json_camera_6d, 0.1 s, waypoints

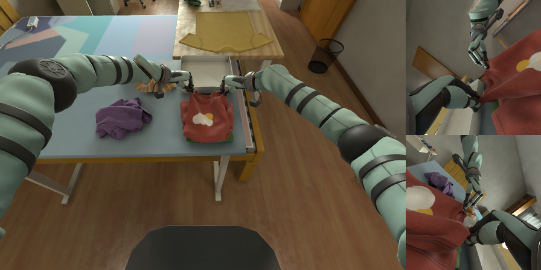R 77 -158 695, -32 35 88, -79 -61 -4, 0, tips 12 36 106, 18 46 107, 4 35 104. L -52 -174 705, 27 40 87, -84 54 1, 0, tips 13 -38 105, 19 -47 107, 4 -33 103. Base. Head 0 50. Camera 1371, 0 -55 -83
{"right": {"position": [0.077, -0.158, 0.695], "rotation": [-0.523, 0.711, -0.470, -0.791, -0.610, -0.041], "gripper": 0.000, "thumb": [0.012, 0.036, 0.106], "index": [0.018, 0.046, 0.107], "middle": [0.004, 0.035, 0.104]}, "left": {"position": [-0.052, -0.174, 0.705], "rotation": [0.469, 0.737, -0.487, -0.840, 0.542, 0.012], "gripper": 0.000, "thumb": [0.013, -0.038, 0.105], "index": [0.019, -0.047, 0.107], "middle": [0.004, -0.033, 0.103]}, "base": [0.000, 0.000, 0.000], "head": [0.001, 0.874]}

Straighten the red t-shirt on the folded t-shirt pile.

{"right": {"position": [0.071, -0.159, 0.702], "rotation": [-0.525, 0.710, -0.469, -0.794, -0.608, -0.032], "gripper": 0.000, "thumb": [0.017, 0.069, 0.089], "index": [0.015, 0.021, 0.094], "middle": [0.004, 0.028, 0.100]}, "left": {"position": [-0.059, -0.174, 0.710], "rotation": [0.471, 0.736, -0.487, -0.839, 0.543, 0.010], "gripper": 0.000, "thumb": [0.018, -0.071, 0.087], "index": [0.015, -0.022, 0.094], "middle": [0.005, -0.028, 0.098]}, "base": [0.000, 0.000, 0.000], "head": [0.003, 0.871]}
